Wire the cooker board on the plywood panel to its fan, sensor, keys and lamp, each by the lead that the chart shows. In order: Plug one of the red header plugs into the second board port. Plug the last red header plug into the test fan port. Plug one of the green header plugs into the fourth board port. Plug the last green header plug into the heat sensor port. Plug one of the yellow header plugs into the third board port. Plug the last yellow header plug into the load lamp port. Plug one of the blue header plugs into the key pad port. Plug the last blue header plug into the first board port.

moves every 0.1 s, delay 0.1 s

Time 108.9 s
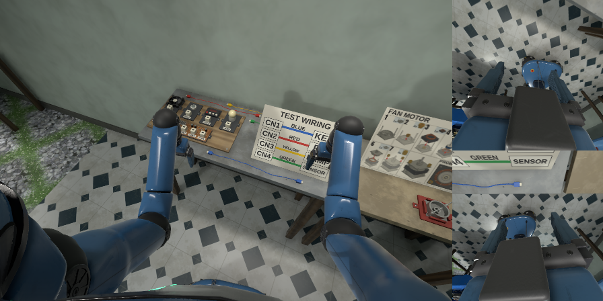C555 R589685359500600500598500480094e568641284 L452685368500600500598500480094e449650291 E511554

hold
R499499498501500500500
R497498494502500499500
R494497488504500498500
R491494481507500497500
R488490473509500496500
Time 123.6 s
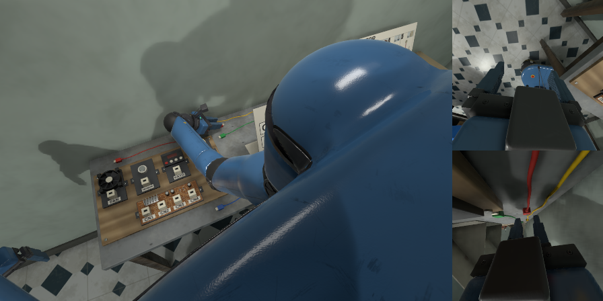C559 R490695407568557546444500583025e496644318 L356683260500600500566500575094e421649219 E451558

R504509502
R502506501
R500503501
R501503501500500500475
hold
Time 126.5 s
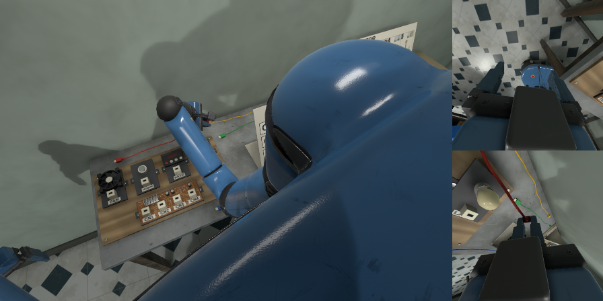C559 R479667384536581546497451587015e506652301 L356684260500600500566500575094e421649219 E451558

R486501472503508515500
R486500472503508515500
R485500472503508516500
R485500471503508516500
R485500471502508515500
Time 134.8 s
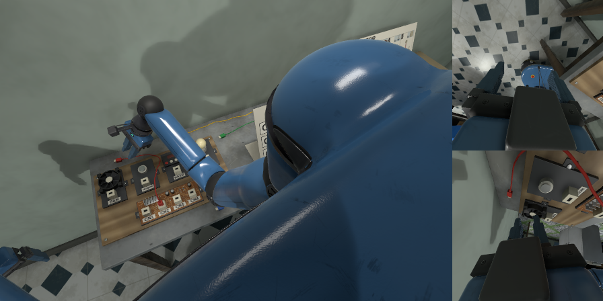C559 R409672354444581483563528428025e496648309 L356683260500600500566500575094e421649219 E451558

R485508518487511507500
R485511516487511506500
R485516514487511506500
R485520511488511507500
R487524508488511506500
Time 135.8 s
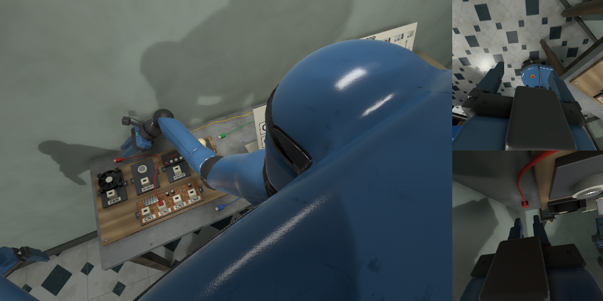C559 R396690365422558477529500404025e492642318 L356684260500600500566500575094e421649219 E451558

R499502500500501500500
R500500500
hold
hold
hold
R496503498
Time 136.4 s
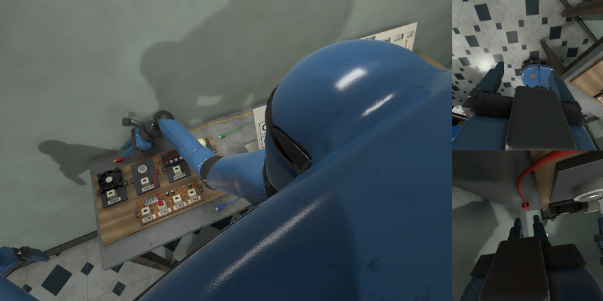C559 R396691365421557477528500404025e492642318 L356684260500600500566500575094e421649219 E451558

R491506497
R485508497500499500500
R482511497
R484513496500499500500
R488513497
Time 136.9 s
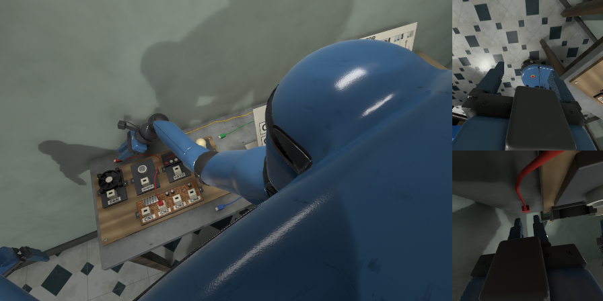C559 R390695364422557476529500404025e487638321 L356683260500600500566500575094e421649219 E451558

R492511498
R496508498
R499505500500500500500
R500503500
hold
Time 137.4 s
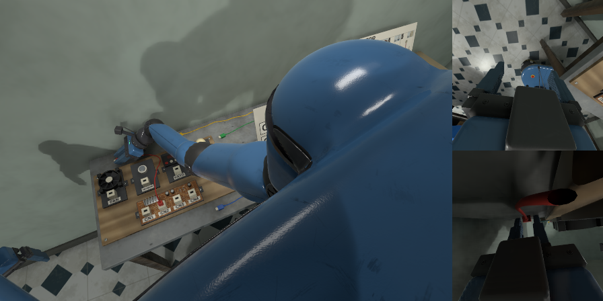C559 R386700363422557476530500405025e482633325 L356683260500600500566500575094e421649219 E451558

R500502500
hold
R500502500500500500475
hold
hold
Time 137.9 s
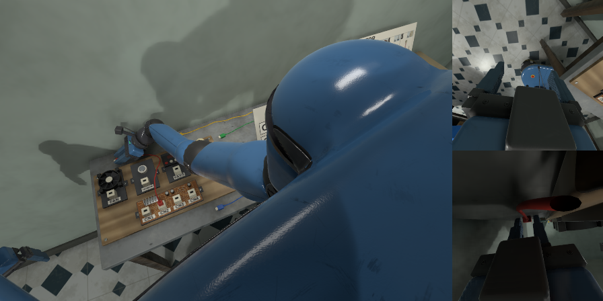C559 R385700363421557476530500405025e481633325 L356683260500600500566500575094e421649220 E451558

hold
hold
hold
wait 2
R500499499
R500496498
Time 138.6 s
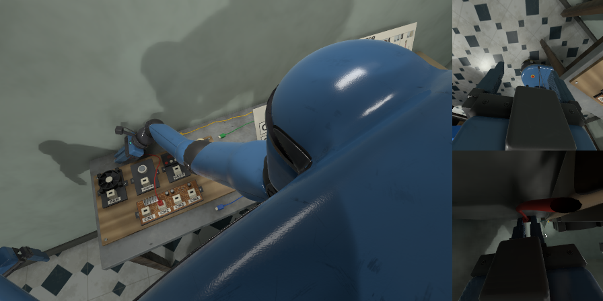C559 R385700363421557475530500405015e481633326 L356683260500600500566500575094e421649220 E451558

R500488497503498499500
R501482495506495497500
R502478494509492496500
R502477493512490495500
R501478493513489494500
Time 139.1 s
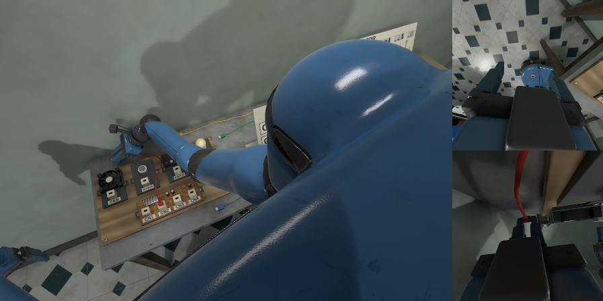C559 R386693361425562475536507407016e484637320 L356683260500600500566500575094e421649219 E451558

R501479494513489494500
R502480495513489494500
R502481494513489494500
R501481494513490494500
R502482493513490494500
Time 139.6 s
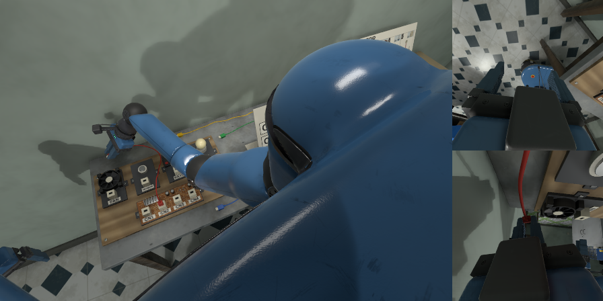C559 R387682358438576479556524421015e483638317 L356684260500600500566500575094e421649219 E451558

R502484492513489494500
R502485491512489494500
R502485489513489494500
R503487488513489494500
R503489487513489493500
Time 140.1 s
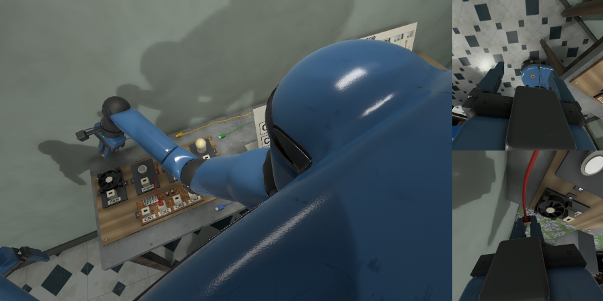C559 R388673353451586488573534441015e480638313 L356684260500600500566500575094e421649219 E451558

R503490486513489493500
R503492485513489494500
R504494484513490494500
R504495484513490494500
R504497484513489494500
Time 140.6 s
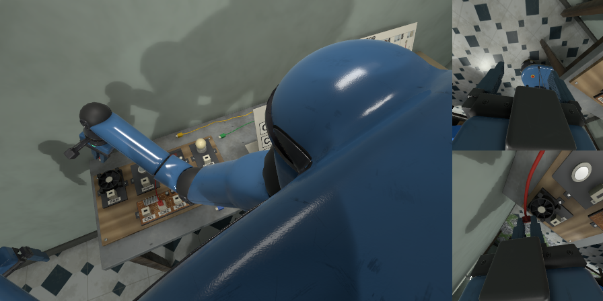C559 R390668345463593502587536466015e478639307 L356684260500600500566500575094e421649219 E451558

R503498483513489494500
R503499483513489494500
R504501482513489494500
R504502482513490494500
R504503482513490494500
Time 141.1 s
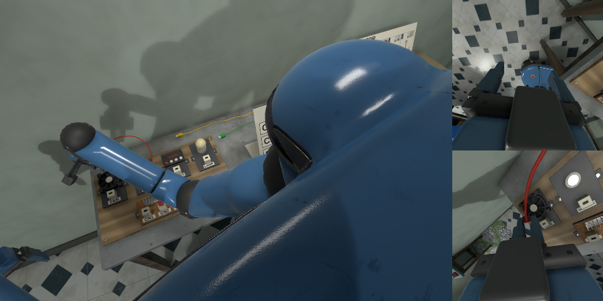C559 R392668336471594518595530494015e478642298 L356684260500600500566500575094e421649219 E451558

R504504483513489494500
R503507483513489494500
R503511484513489494500
R503514486513489494500
R503517488513490494500
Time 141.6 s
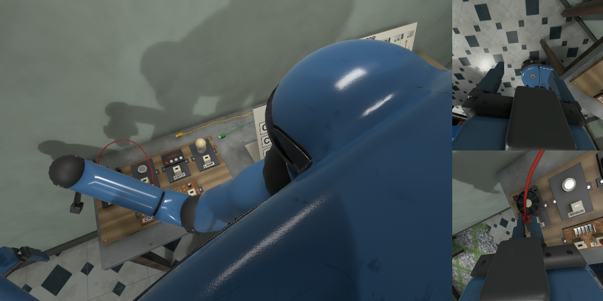C559 R394671327476590536596517520015e481645290 L356684260500600500566500575094e421649219 E451558

R502519490513490494500
R502521493512490495500
R501520496508493497500
R501518498504497498500
R501512498
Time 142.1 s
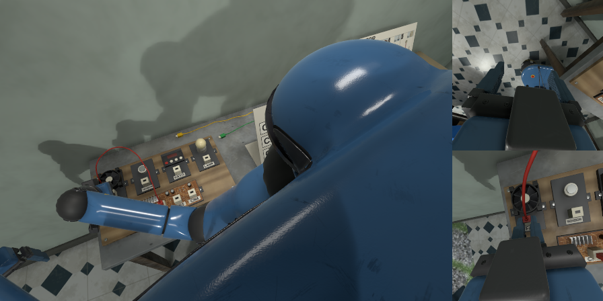C559 R395682322477583551592501539015e486648284 L356683260500600500566500575094e421649219 E451558

R500506499
R500502499500499500500
hold
hold
hold
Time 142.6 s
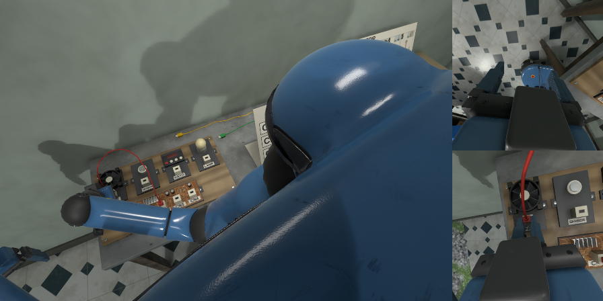C559 R395685322477582552591500540015e487649284 L356684260500600500566500575094e421649219 E451558

hold
hold
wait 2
R500502500501500501500
R501504500
R501505500501500501500
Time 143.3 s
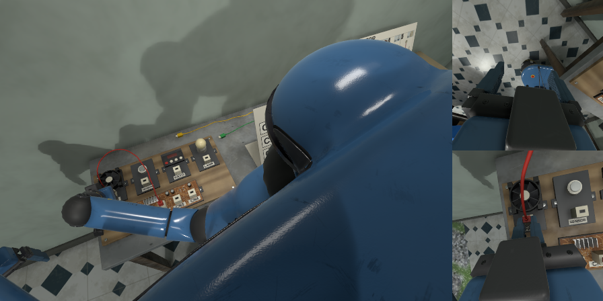C559 R395686322477582553592500540015e487649284 L356684260500600500566500575094e421649219 E451558

R500505500
R500505500
R500505500
R501506500
R501507499
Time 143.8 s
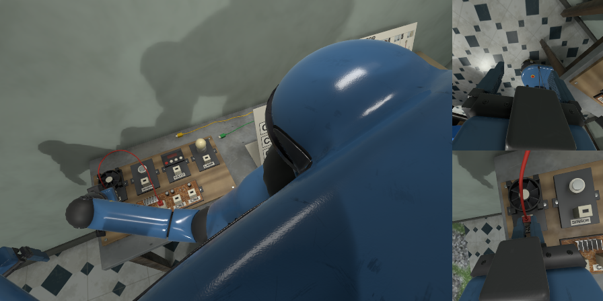C559 R395688322476581553592501540015e488649284 L356683260500600500566500575094e421649219 E451558

R501508499
R501509500
R501510500
R501510500
R501507500
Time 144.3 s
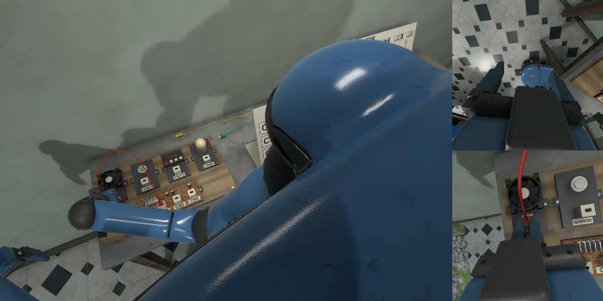C559 R394690322475580554592501540015e488649284 L356683260500600500566500575094e421649220 E451558

hold
hold
R501504499
R501501499498500498510
R501500499
hold
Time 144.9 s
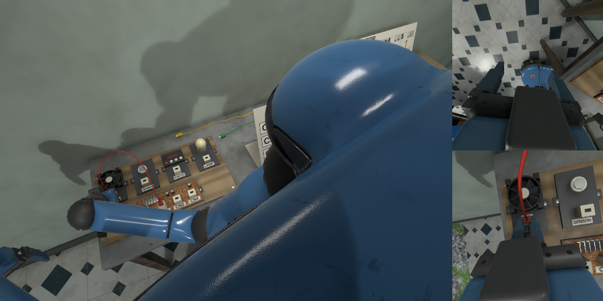C559 R395690322476581554592500540015e488649283 L357684260500600500566500575094e421649219 E451558

hold
hold
hold
hold
hold
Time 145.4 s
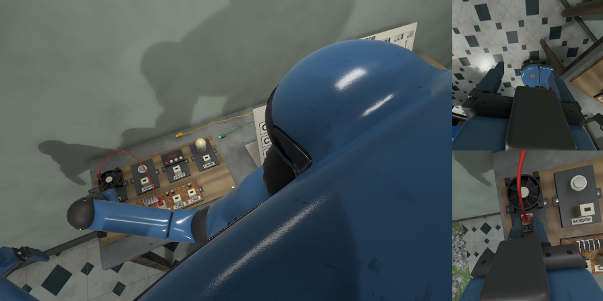C559 R395690322477581553592500540025e488649284 L356683260500600500566500575094e421649219 E451558

R500498499
R501494497
R503487493
R505480490
R507468486
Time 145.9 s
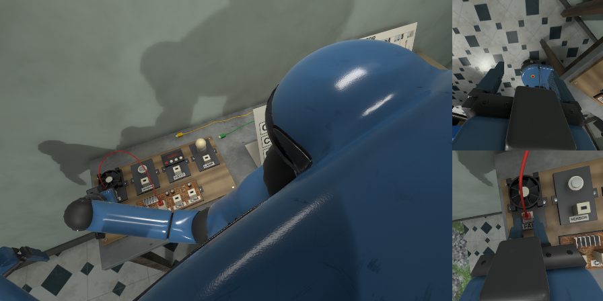C559 R396686320476581553591500540025e488649283 L356683260500600500566500575094e421649219 E451558

R507456483
R505449487
R504447494501501501500
R506448502502504503500
R511450509503507506500
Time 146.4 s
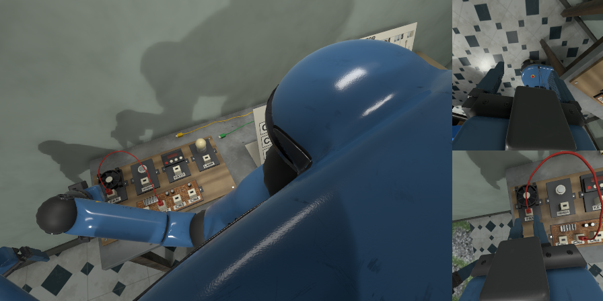C559 R399661314475581554592501540025e486648281 L356684260500600500566500575094e421649220 E451558

R521459519504509509500
R531470528504511511500
R537484533504512512500
R540494535504512513500
R541498536503512514500
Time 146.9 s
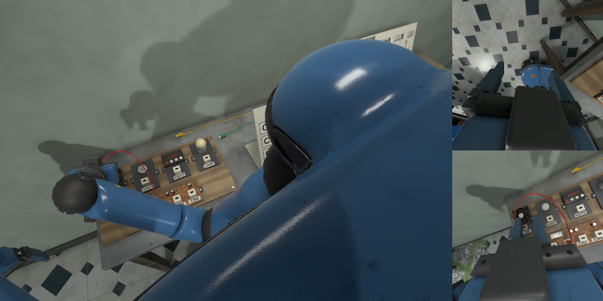C559 R413645327472572564596518523025e491650283 L356684260500600500566500575094e421649219 E451558

R541499536502512514500
R541500536501513513500
R541500535500512513500
R541499535498512513500
R541499535496512512500
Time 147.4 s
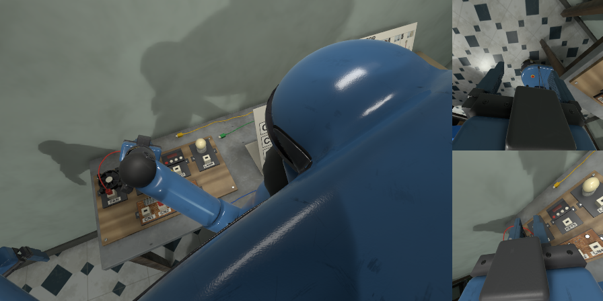C559 R436644346469563571591542501025e512656284 L356684260500600500566500575094e421649219 E451558

R541500534494512510500
R541500534492511509500
R540500535491511507500
R541500535489512505500
R541500534488512503500
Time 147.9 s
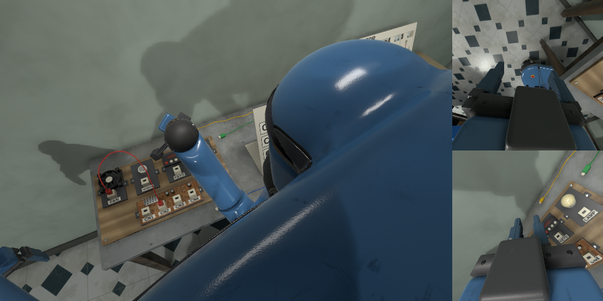C559 R456644364473567569581555478025e519657284 L356683260500600500566500575094e421649219 E451558

R540501534487511502500
R539505533485511500500
R538510531485511498500
R533518527485511497500
R528527522485511496500
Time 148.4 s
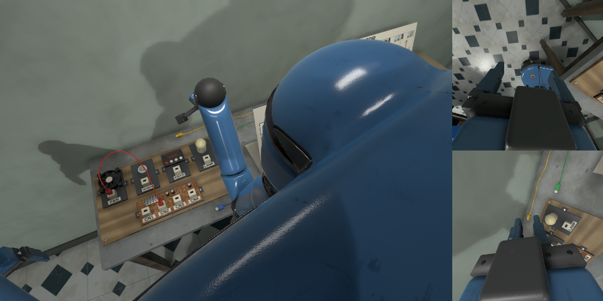C559 R480648383485584552570546445025e514654300 L356683260500600500566500575094e421649219 E451558

R522535516485511495500
R517541511486511494500
R512544508487510494500
R510546507487510494500
R510546507487511493500
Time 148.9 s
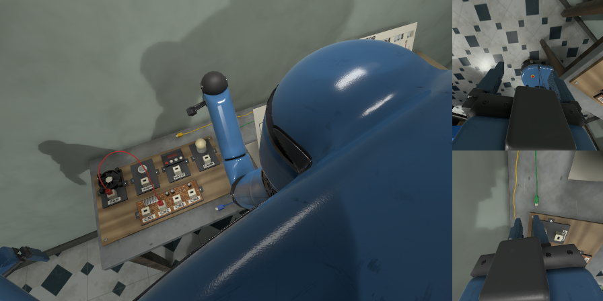C559 R490669391502596528560521423025e514652308 L356683260500600500566500575094e421649219 E451558

R510544506488510493500
R508535505491507494500
R505525503494505496500
R503514502
R502506500499501499500
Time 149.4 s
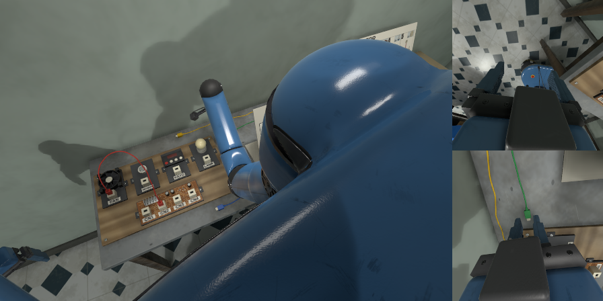C559 R494689394515599509549500413025e512649315 L356684260500600500566500575094e421649219 E451558

hold
R500500500
hold
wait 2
R501505501501499499500
R502512503502499497500
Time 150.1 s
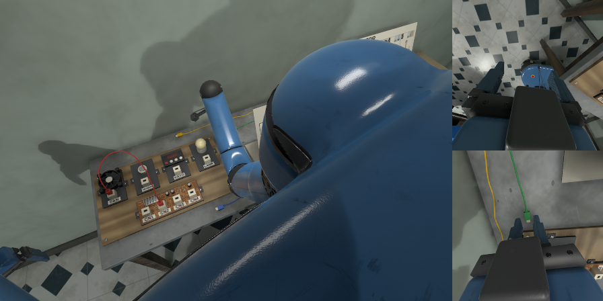C559 R495690394516598508549500413025e512649315 L356684260500600500566500575094e421649219 E451558

R504519504503498495500
R505523504504498494500
R503519502
R501513501501499499500
R501507501
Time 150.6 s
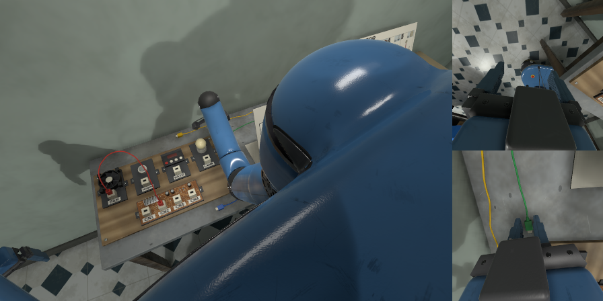C559 R497700396522597513551500414025e512650313 L356684260500600500566500575094e421649219 E451558

R501504500
hold
hold
R500499500500500500475
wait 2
R500500500
hold
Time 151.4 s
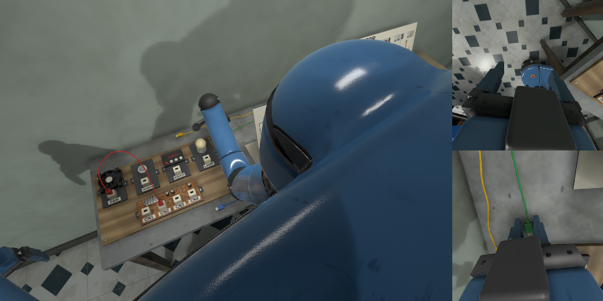C559 R497702396523596513552500414025e512650313 L356684260500600500566500575094e421649219 E451558

hold
hold
hold
R500498500
R500495500
R500489500
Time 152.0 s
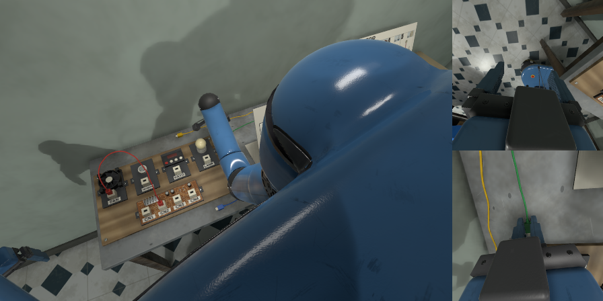C559 R497701396523596513552500414015e512650313 L356683260500600500566500575094e421649219 E451558

R497483501
R486476500500501501500
R474471499500502502500
R462474498499503502500
R455481496499503502500
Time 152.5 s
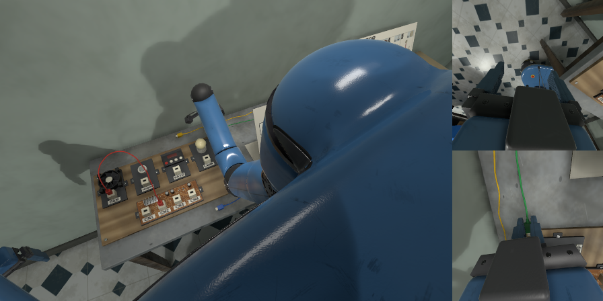C559 R489690396521597513550501413015e509648315 L356683260500600500566500575094e421649219 E451558

R451487493499503502500
R450490491499503503500
R451492489498503503500
R451494487498503503500
R451500485499503502500
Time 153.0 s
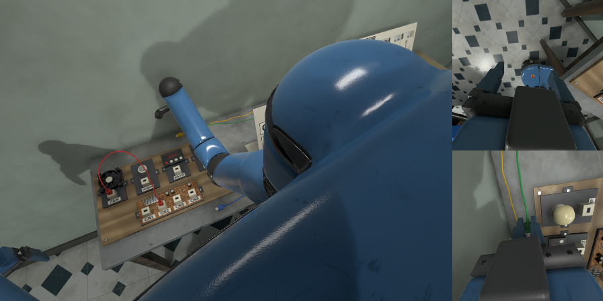C559 R462684391518598510544501410015e497643321 L356683260500600500566500575094e421649219 E451558

R454508485499503501500
R460520486499502501500
R467529487499502502500
R479532491
R491530495
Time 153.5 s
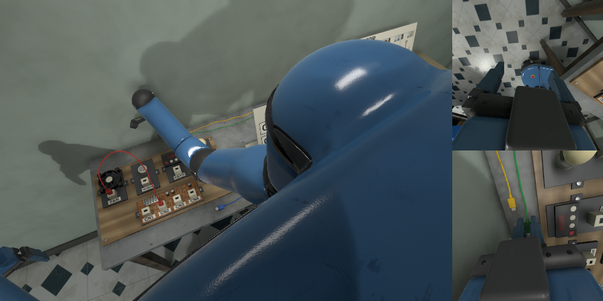C559 R440693384517598507540500408015e486637322 L357684260500600500566500575094e421649219 E451558

R498522497
R500512499
R500506499
R500503499
R500502499
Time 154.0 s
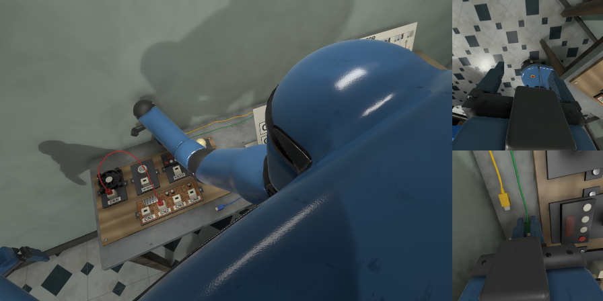C559 R438702383516598507540500408015e484637321 L356683260500600500566500575094e421649219 E451558

hold
hold
R500501500500500500510
hold
hold
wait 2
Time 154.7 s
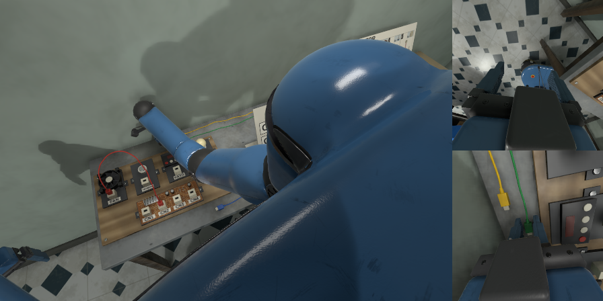C559 R438702383516598507540500408025e484637321 L356684260500600500566500575094e421649219 E451558

hold
R501499500
hold
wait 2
R500497500
R499494499
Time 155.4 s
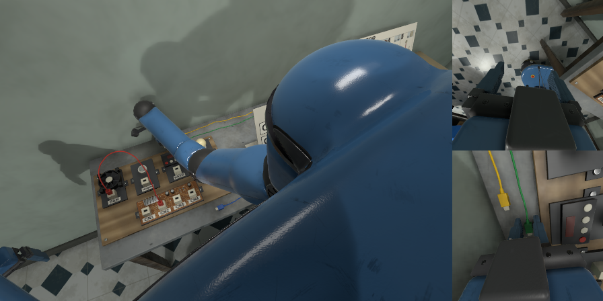C559 R438702383516598507540500408025e484637321 L356684260500600500566500575094e421649219 E451558

R498488499
R498480499
R497467498
R497459498500500501500
R498469500500500507500
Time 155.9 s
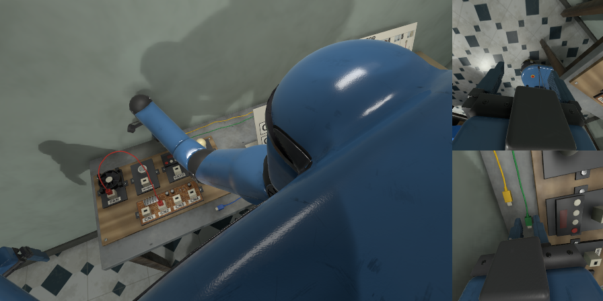C559 R437693382516598507540500408025e484637321 L356684260500600500566500575094e421649219 E451558

R501484501501500513500
R505493502501500516500
R506496503501499517500
R507499503501498518500
R507501503500498518500
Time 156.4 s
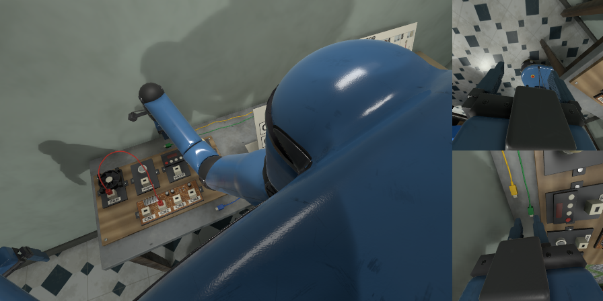C559 R438683383492599509539511409025e493643318 L356683260500600500566500575094e421649219 E451558

R507502503499498517500
R507503503499498517500
R507503503498497517500
R507503503496496517500
R507503503494496516500
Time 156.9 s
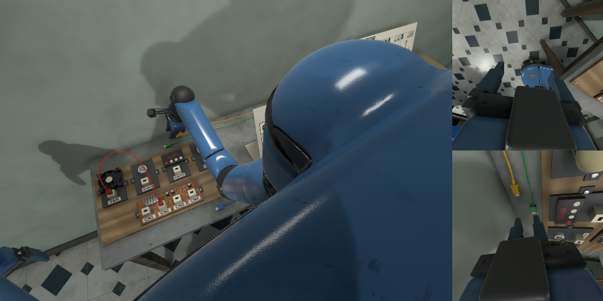C559 R442684384460592506538523410025e505648313 L356684260500600500566500575094e421649219 E451558

R507504502493497515500
R507504502491497514500
R507505502489496513500
R506506502487497511500
R504507501486498510500
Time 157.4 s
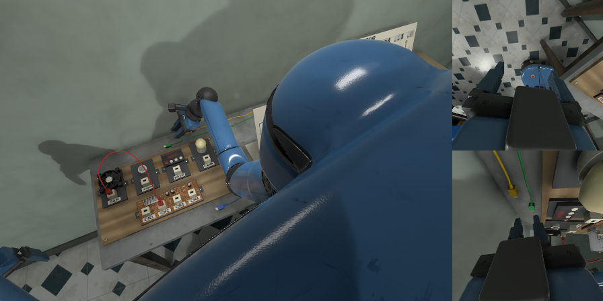C559 R446687386436576490538520410025e510648317 L356683260500600500566500575094e421649219 E451558

R500507499486498509500
R497507498487499508500
R496505498490500506500
R496503498493500504500
R497501498496500502500
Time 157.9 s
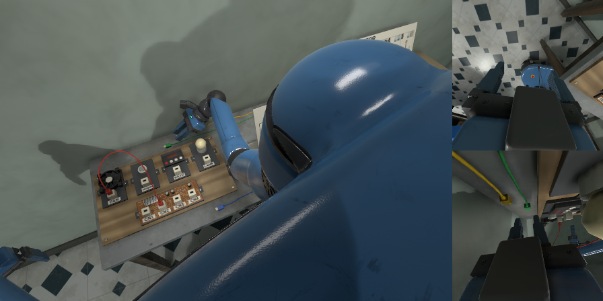C559 R445690385425560471538503408025e511643326 L356683260500600500566500575094e421649219 E451558

R499500499498500501500
hold
hold
hold
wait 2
R495503498
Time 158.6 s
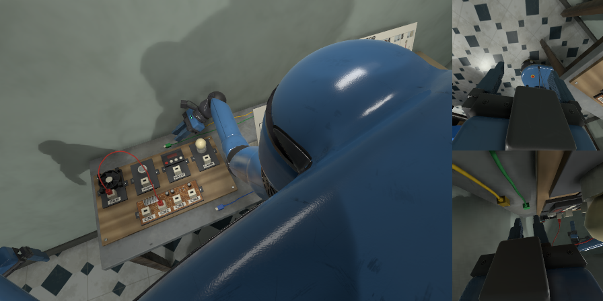C559 R445691385424557469538500408025e511642328 L356684260500600500566500575094e421649219 E451558

R490506496500499500500
R486508494
R483511493500499500500
R484513493
R487513495
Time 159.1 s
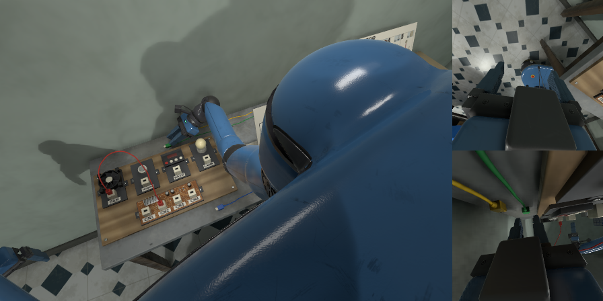C559 R438696382425557467540500408025e508642328 L356683260500600500566500575094e421649219 E451558

R492512497
R496509498
R499505499
R499502500
R500502500500500500500
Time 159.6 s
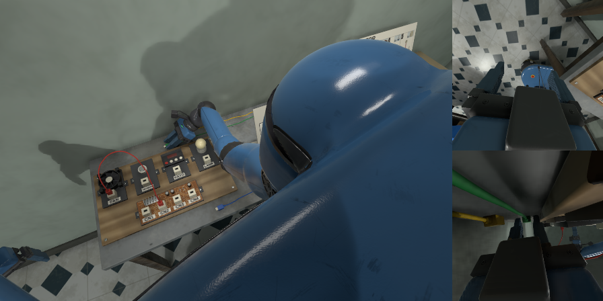C559 R435700381425557467540500408025e505640329 L356683260500600500566500575094e421649219 E451558

hold
hold
R500502500500500500475
hold
hold
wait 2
